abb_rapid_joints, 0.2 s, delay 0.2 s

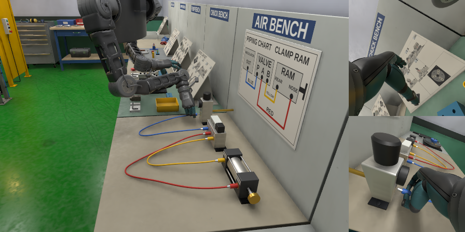R joints 14 4 -65 88 -23 -103 132, 396 2 883, 25 12 -96, 40 -92 -1, 2, tips 18 33 107, 19 56 109, 6 44 63, -10 43 56. L joints -53 24 -41 132 84 92 -102, 171 260 1023, 25 66 -71, -75 -34 -57, 96, tips 15 12 123, 21 -106 124, 4 -106 125, -13 -107 122. Torso joints 535. Base. Camera 710 -1111 1445, -32 84 -44, 93 36 1
T_ROB_R: MoveAbsJ [14.3,4.3,-65.1,87.8,-22.8,-102.7,132.1], vmax, fine, tool0;
T_ROB_R: g_MoveTo 1.6;
T_ROB_R: Set_thumb [17.9,33.4,106.7];
T_ROB_R: Set_index [18.6,55.7,109.3];
T_ROB_R: Set_middle [6.4,44.5,62.7];
T_ROB_R: Set_ring [-9.9,43.4,55.6];
T_ROB_L: MoveAbsJ [-53.2,23.8,-40.6,132.1,83.6,92.0,-102.4], vmax, fine, tool0;
T_ROB_L: g_MoveTo 96.0;
T_ROB_L: Set_thumb [15.0,12.0,123.1];
T_ROB_L: Set_index [21.1,-105.6,124.2];
T_ROB_L: Set_middle [3.9,-106.2,125.3];
T_ROB_L: Set_ring [-12.6,-106.9,121.5];
Set_torso [535.4];
Set_base [0.0,0.0,0.0];

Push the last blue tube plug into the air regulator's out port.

T_ROB_R: MoveAbsJ [15.2,3.2,-64.6,86.0,-22.6,-102.0,131.8], vmax, fine, tool0;
T_ROB_R: g_MoveTo 0.0;
T_ROB_R: Set_thumb [20.4,53.5,93.1];
T_ROB_R: Set_index [24.3,30.5,89.8];
T_ROB_R: Set_middle [6.5,44.6,62.7];
T_ROB_R: Set_ring [-9.9,43.5,55.6];
T_ROB_L: MoveAbsJ [-53.1,23.8,-40.6,132.1,83.7,91.9,-102.5], vmax, fine, tool0;
